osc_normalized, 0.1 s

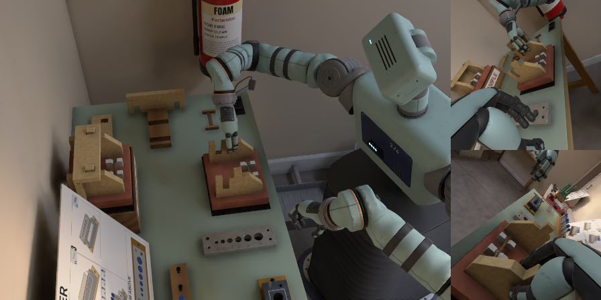R 446 -243 925, -1 2 -100, 42 91 1, 14, tips 12 24 105, 21 50 107, 6 51 105. L 441 99 972, 0 0 -100, -36 93 0, 23, tips 12 -21 104, 20 -57 105, 6 -58 105. Base. Camera 920 587 1931, -33 -60 -73, -88 48 1

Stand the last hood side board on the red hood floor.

[-0.002, -0.005, 0.005, 0.000, 0.000, 0.000, 0.46, 0.006, -0.020, 0.000, -0.006, 0.022, 0.000, 0.000, 0.021, 0.000, 0.000, 0.000, 0.000, 0.000, 0.000, 0.000, 0.43, 0.000, 0.000, 0.000, 0.000, 0.000, 0.000, 0.000, 0.000, 0.000, 0.000, 0.000, 0.000]
